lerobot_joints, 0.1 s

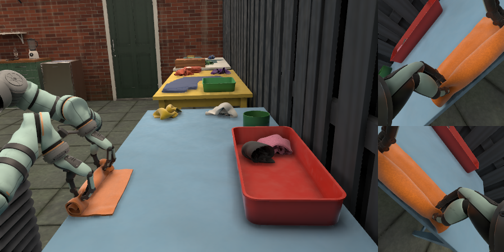R joints 58 37 -44 127 90 -142 128, 450 -85 39, -12 0 -99, 99 0 -12, 7, tips 13 28 104, 18 47 105, 3 49 104. L joints 57 37 -43 128 90 -142 127, 449 92 39, -12 0 -99, -99 0 12, 6, tips 12 -29 104, 18 -47 105, 3 -47 104. Torso joints 165. Base. Camera 780 -773 425, -6 96 -29, 100 5 -4
{"right_j1.pos": 58.0, "right_j2.pos": 36.7, "right_j3.pos": -44.3, "right_j4.pos": 127.2, "right_j5.pos": 89.9, "right_j6.pos": -142.1, "right_j7.pos": 127.8, "right_grip.pos": 8, "right_thumb_x.pos": 13.1, "right_thumb_y.pos": 28.3, "right_thumb_z.pos": 103.8, "right_index_x.pos": 17.9, "right_index_y.pos": 46.5, "right_index_z.pos": 104.8, "right_middle_x.pos": 3.2, "right_middle_y.pos": 48.6, "right_middle_z.pos": 103.9, "left_j1.pos": 56.9, "left_j2.pos": 37.5, "left_j3.pos": -43.0, "left_j4.pos": 127.9, "left_j5.pos": 90.0, "left_j6.pos": -142.1, "left_j7.pos": 126.8, "left_grip.pos": 7, "left_thumb_x.pos": 12.5, "left_thumb_y.pos": -28.7, "left_thumb_z.pos": 104.5, "left_index_x.pos": 18.0, "left_index_y.pos": -46.9, "left_index_z.pos": 104.8, "left_middle_x.pos": 3.1, "left_middle_y.pos": -47.5, "left_middle_z.pos": 104.2, "t1.pos": 165.2, "forward.pos": 0.0, "left.pos": 0.0, "turn_left.pos": 0.0}

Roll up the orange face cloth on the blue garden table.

{"right_j1.pos": 62.5, "right_j2.pos": 38.3, "right_j3.pos": -44.5, "right_j4.pos": 120.5, "right_j5.pos": 98.8, "right_j6.pos": -138.4, "right_j7.pos": 125.4, "right_grip.pos": 0, "right_thumb_x.pos": 13.6, "right_thumb_y.pos": 37.0, "right_thumb_z.pos": 101.4, "right_index_x.pos": 16.9, "right_index_y.pos": 41.3, "right_index_z.pos": 102.9, "right_middle_x.pos": 3.6, "right_middle_y.pos": 47.2, "right_middle_z.pos": 104.0, "left_j1.pos": 60.8, "left_j2.pos": 38.8, "left_j3.pos": -42.9, "left_j4.pos": 121.5, "left_j5.pos": 98.3, "left_j6.pos": -138.7, "left_j7.pos": 124.5, "left_grip.pos": 0, "left_thumb_x.pos": 13.5, "left_thumb_y.pos": -32.7, "left_thumb_z.pos": 103.5, "left_index_x.pos": 18.0, "left_index_y.pos": -45.0, "left_index_z.pos": 104.8, "left_middle_x.pos": 3.1, "left_middle_y.pos": -47.5, "left_middle_z.pos": 105.2, "t1.pos": 165.5, "forward.pos": 0.1, "left.pos": 0.0, "turn_left.pos": 0.0}
